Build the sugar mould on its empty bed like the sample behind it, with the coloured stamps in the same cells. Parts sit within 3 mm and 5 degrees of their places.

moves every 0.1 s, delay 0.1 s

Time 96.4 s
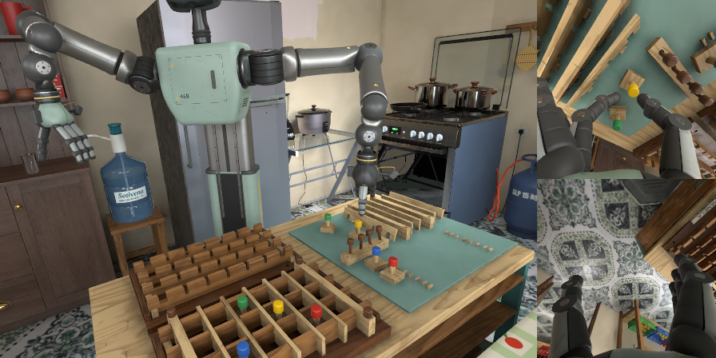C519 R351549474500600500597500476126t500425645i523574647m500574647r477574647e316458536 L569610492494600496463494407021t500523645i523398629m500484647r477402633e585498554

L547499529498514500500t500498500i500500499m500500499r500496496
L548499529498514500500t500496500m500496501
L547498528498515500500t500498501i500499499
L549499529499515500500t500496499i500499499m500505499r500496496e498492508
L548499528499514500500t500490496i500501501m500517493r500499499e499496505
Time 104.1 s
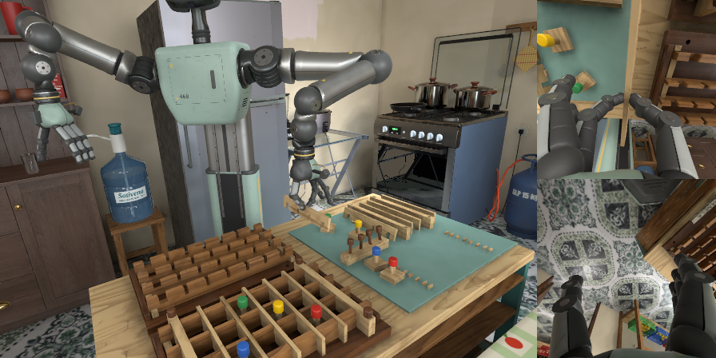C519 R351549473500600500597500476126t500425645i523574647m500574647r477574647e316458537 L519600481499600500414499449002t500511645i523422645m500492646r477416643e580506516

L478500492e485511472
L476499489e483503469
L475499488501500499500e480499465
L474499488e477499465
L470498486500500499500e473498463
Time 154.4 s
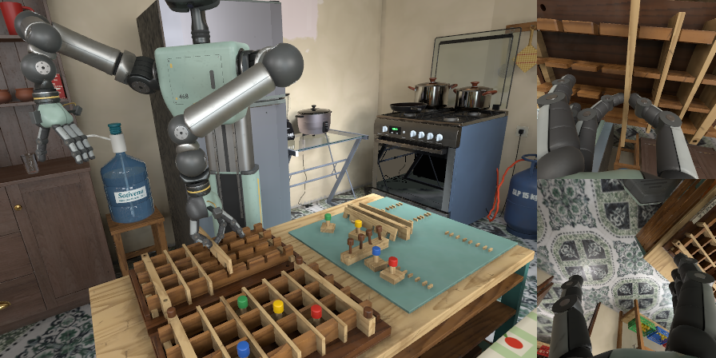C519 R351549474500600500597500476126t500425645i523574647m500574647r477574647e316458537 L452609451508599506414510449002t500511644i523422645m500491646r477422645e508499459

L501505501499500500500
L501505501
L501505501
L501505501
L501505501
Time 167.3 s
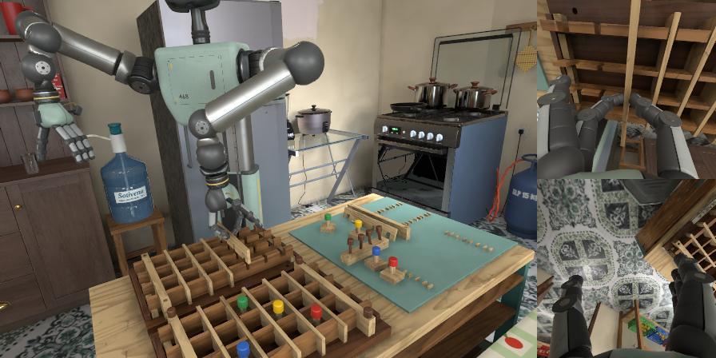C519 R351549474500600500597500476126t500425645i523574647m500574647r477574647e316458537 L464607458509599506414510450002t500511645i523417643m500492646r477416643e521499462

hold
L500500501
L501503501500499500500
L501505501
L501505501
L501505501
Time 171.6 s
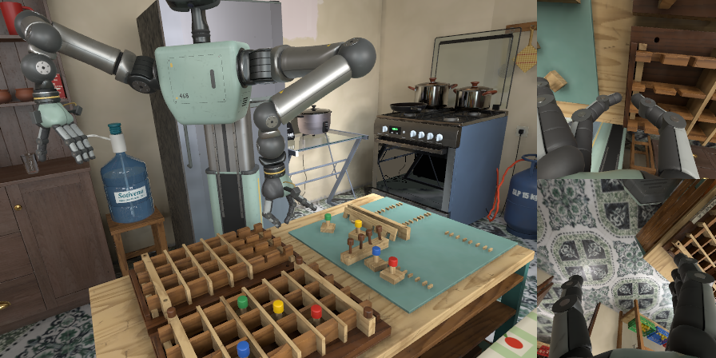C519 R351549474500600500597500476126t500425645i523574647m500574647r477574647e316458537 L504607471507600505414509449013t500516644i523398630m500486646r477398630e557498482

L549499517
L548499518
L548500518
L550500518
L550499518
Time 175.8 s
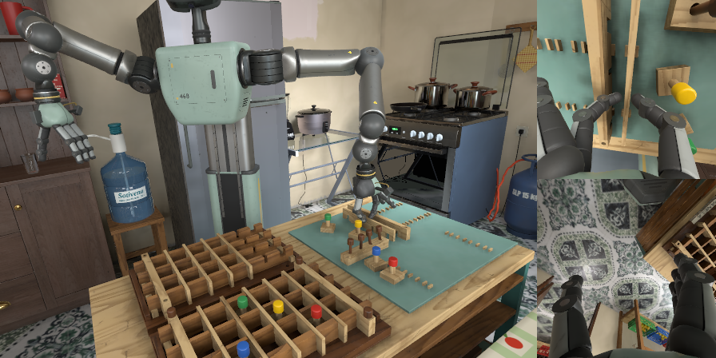C519 R351549474500600500597500476126t500425645i523574647m500574647r477574647e316458536 L573623501507600503414507449013t500516644i523398629m500485647r477398629e585501551

hold
Lt500499501m500503500
Lt500496501m500506500
hold
Lt500495500m500506500
Lt500494500m500506500
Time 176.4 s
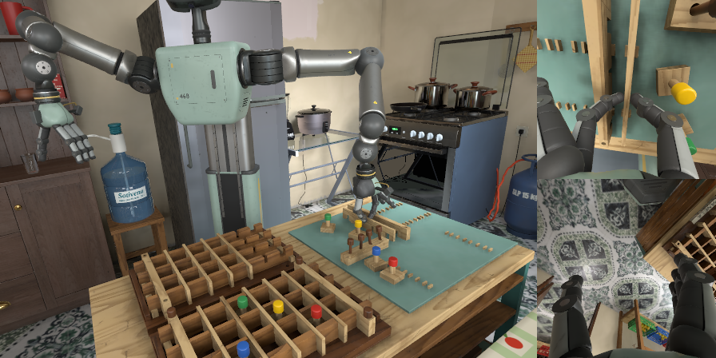C519 R351549474500600500597500476126t500425645i523574647m500574647r477574647e316458536 L573623501507600503414507449006t500514646i523398629m500490647r477398629e585501551

Lt500495498m500507497r500501501
Lt500490495i500505504m500516492r500505504
Lt500485492i500506505m500524486r500506505
L499498501t500484492i500506505m500524486r500506505
L499493501t500484492i500506505m500525486r500506505
L499484502i500506505r500506505
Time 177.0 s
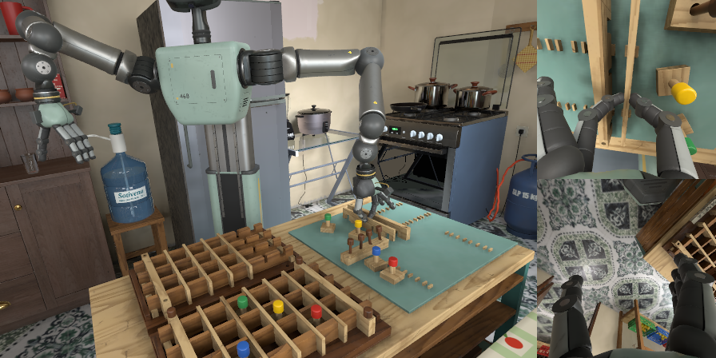C519 R351549474500600500597500476126t500425645i523574647m500574647r477574647e316458536 L573623501507600503414507449002t500511645i523403633m500492647r477403633e585501551

L498471502i500507505r500507505e499497517
L495462500i500507505m500524487r500507504e498498519
L487458497r500506504
L477461492i500505503r500506504e500490494
L465473487i500503502r500507504e502485474
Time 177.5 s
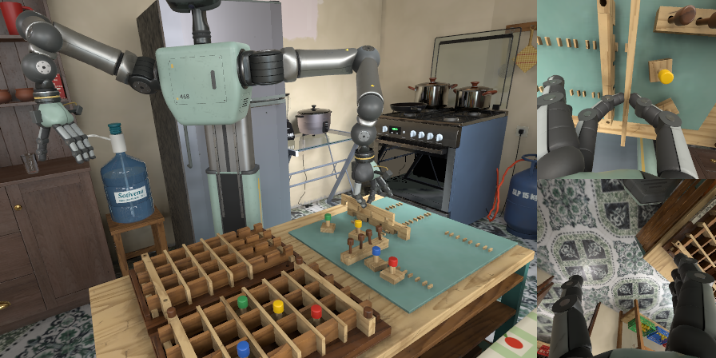C519 R351549474500600500597500476126t500425645i523574647m500574647r477574647e316458536 L571608501507600503414507449002t500511645i523411640m500492647r477412640e584499559

L455486484501500500500r500504502e503491460
L451495482e501505452
L451498481r500502501
L451499483
L450499484i500499499r500503501
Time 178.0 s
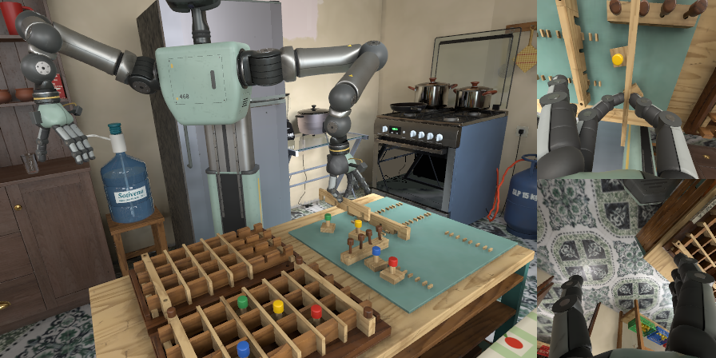C519 R351549473500600500597500476126t500425645i523574647m500574647r477574647e316458536 L548600492507600504414508449002t500511645i523414642m500492647r477417643e585497539

L449500483
L449499482
L449499481501500499500i500502501r500502501e474512436
L450499482e469507438
L450499482i500504502e464497441
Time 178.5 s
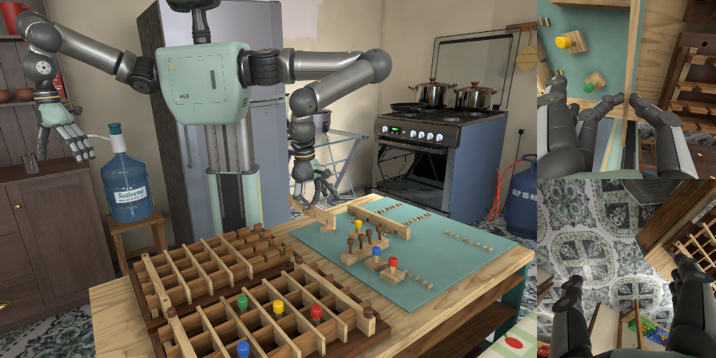C519 R351549474500600500597500476126t500425645i523574647m500574647r477574647e316458536 L520600482507600505415509449002t500511645i523413641m500492647r477421644e576505508

L450499483e459490444
L451499483e453484447
Re501500498 L451500483i500503501m500525486e449480453
L451502482e445481458
L455505483e451490468
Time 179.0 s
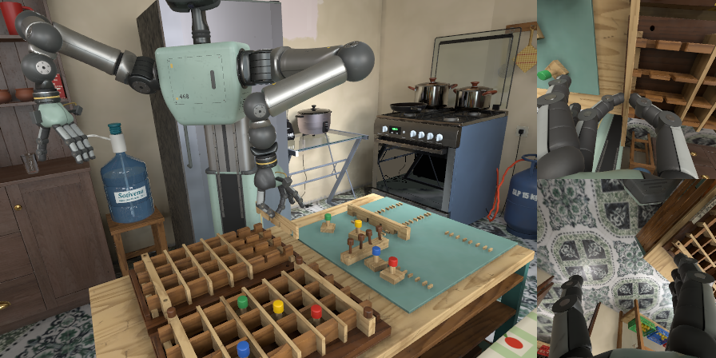C519 R351549474500600500597500476126t500425645i523574647m500574647r477574647e316458537 L493600472508599506415510449002t500511645i523418643m500492647r477422645e553499478

L463510487i500503501
L472513490
L485513495
L496510499499501500500
L500505501
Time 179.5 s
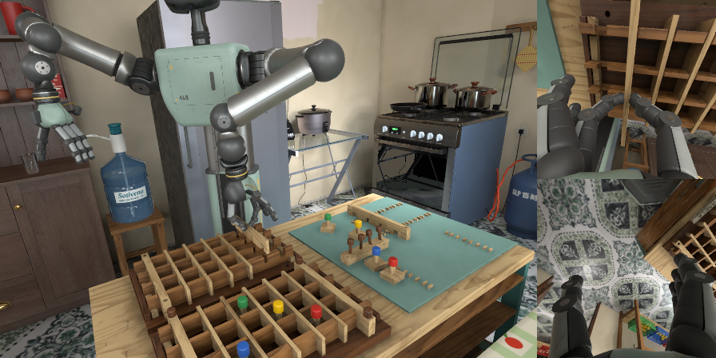C519 R350549474500600500597500476126t500425645i523574647m500574647r477574647e316459537 L476605465508599506415510449002t500511645i523422645m500492647r477422645e533499466

hold
hold
hold
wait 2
L502499501
hold
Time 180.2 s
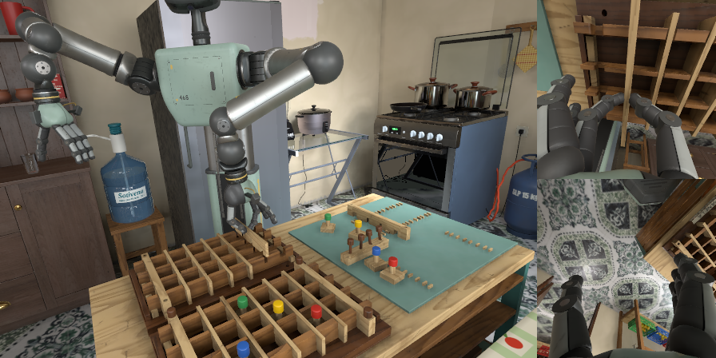C519 R351549474500600500597500476126t500425645i523574647m500574647r477574647e316459537 L475607465508599505414510450002t500511645i523422645m500492647r477422645e533499466

hold
hold
L500500501
L501502502
L501504502501500501500
L501505502
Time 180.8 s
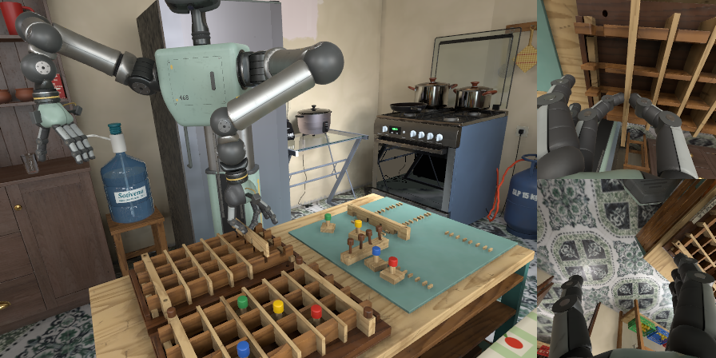C519 R351549474500600500597500476126t500425645i523574647m500574647r477574647e316459537 L476608465509599505414510450002t500511645i523422645m500492647r477422645e533500466

L501505501
L501505501
L500505501
L500505501
L500505501
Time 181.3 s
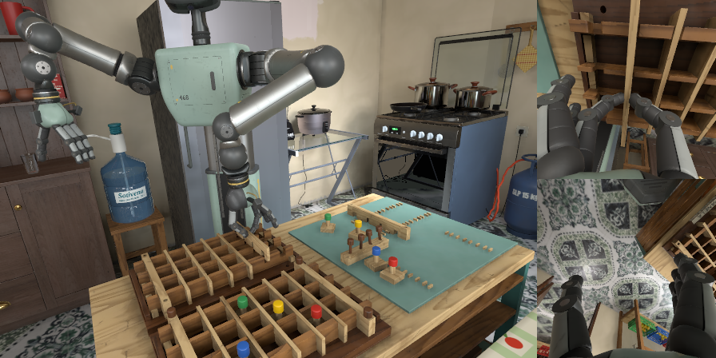C519 R351549474500600500597500476126t500425645i523574647m500574647r477574647e316459537 L476611465508600506414510450002t500511645i523422645m500492647r477422645e533502466

L500505501
L500505501
L501504501
L501505501
L501505501
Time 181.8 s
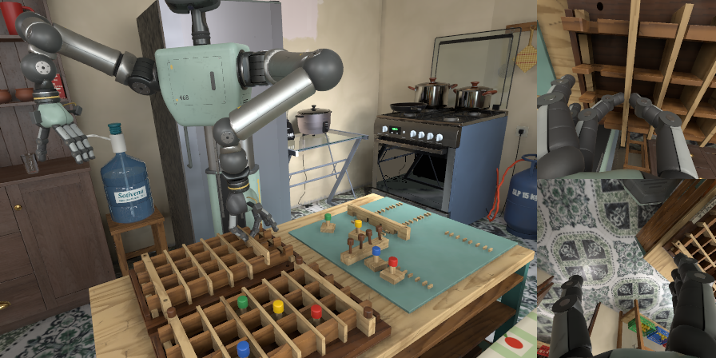C519 R351549474500600500597500476126t500425645i523574647m500574647r477574647e316459537 L476614466508600506414510450002t500511645i523422645m500492647r477422645e533504466

L500505501
L500505502
L500505502
L500505501
L501505501
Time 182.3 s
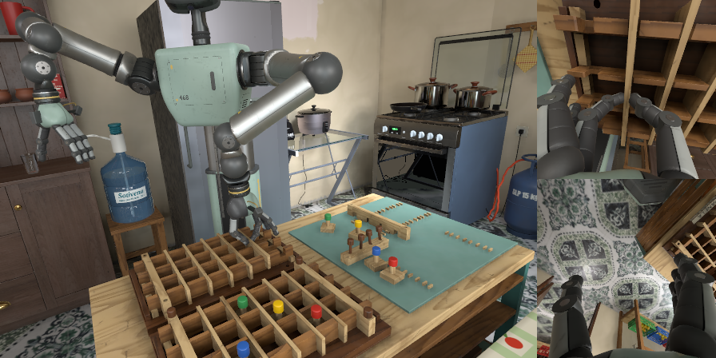C519 R351549474500600500597500476126t500425645i523574647m500574647r477574647e316459537 L476617465508600506414510450002t500511645i523422645m500492647r477422645e532506466

L501505501
L501504501
hold
L501502501499500500500
hold
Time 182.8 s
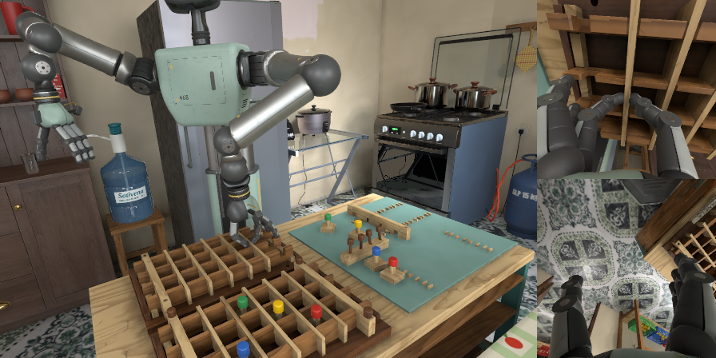C519 R351549474500600500597500476126t500425645i523574647m500574647r477574647e316459537 L476619465508599507414510450002t500511645i523421644m500492647r477421645e531507465

L501501502
Lt500492496m500515493
Lt500499500i500500501m500502500r500501500
L501500501t500501500i500499500m500499500r500500501
L501499501i500500499r500499500
L501495501t500501499i500499499m500500499r500501500
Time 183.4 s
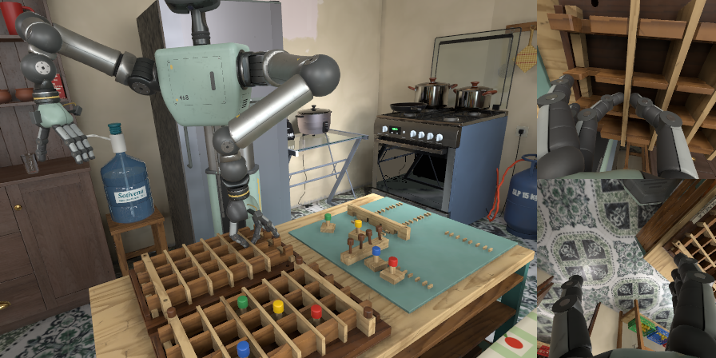C519 R351549474500600500597500476126t500425645i523574647m500574647r477574647e316459537 L476619465509599506414511450005t500513645i523420644m500490647r477420645e531507465

L501490501i500501500m500499499r500501500
L504484502t500504499m500496499
L512479504t500509500i500490495m500490500r500488493
L524481507t500509500i500487492m500490500r500486492e524486511
L537490512t500506500i500483490r500486492e534490518
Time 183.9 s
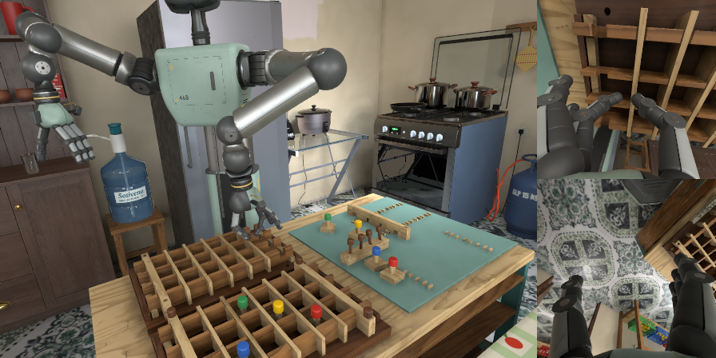C519 R351549474500600500597500476126t500425645i523574647m500574647r477574647e316459537 L480612466508600505414510450016t500518644i523417642m500484646r477417643e535503467

L547497515t500503500i500485490m500497500r500487491e540496525
L551500516i500489492r500489492e545498531
L552500516i500494495r500491493
L552499517500499499500
L551499518i500497497
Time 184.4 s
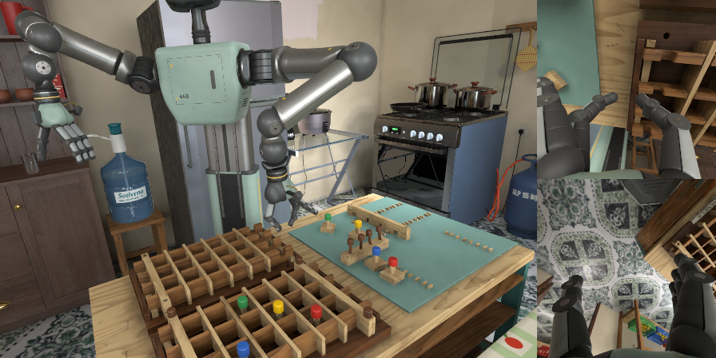C519 R351549474500600500597500476126t500425645i523574647m500574647r477574647e316458537 L506611474508600505414509449025t500522645i523400632m500480646r477399630e558500483

L550499517
L551499517i500496496
L552500517
L551500517
L551499517
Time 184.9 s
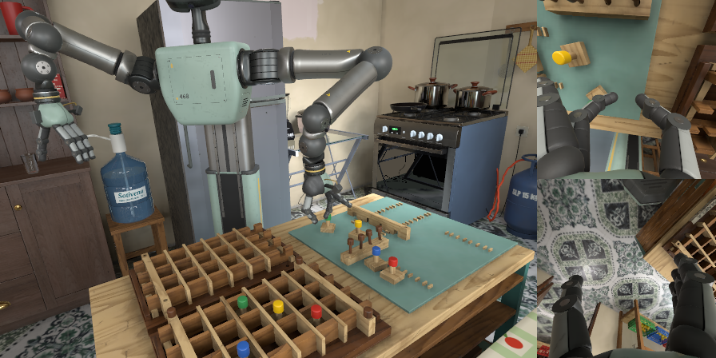C519 R351549474500600500597500476126t500425645i523574647m500574647r477574647e316458537 L534611482508600505415510449025t500522645i523400632m500480646r477398630e578502512

L551499517e513501552
L551499517e508498548
L552499517e505498546
L550499516e502499541
L549500517e500498535
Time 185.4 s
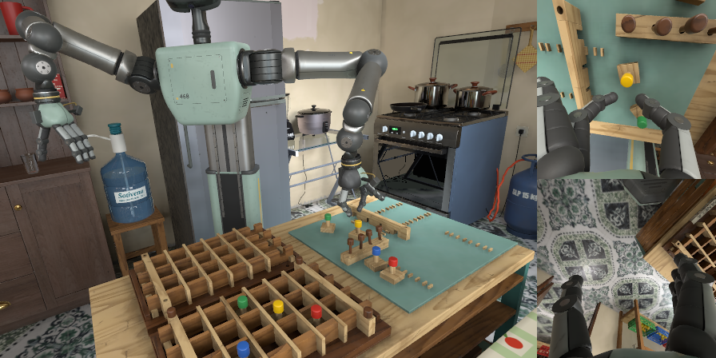C519 R351549474500600500597500476126t500425645i523574647m500574647r477574647e316458537 L562611491508600504415509449025t500522645i523400632m500480646r477398630e585503542

L549501518500499499500e499497530
L545505516e498500520
L535512513
L522515508
L511513504
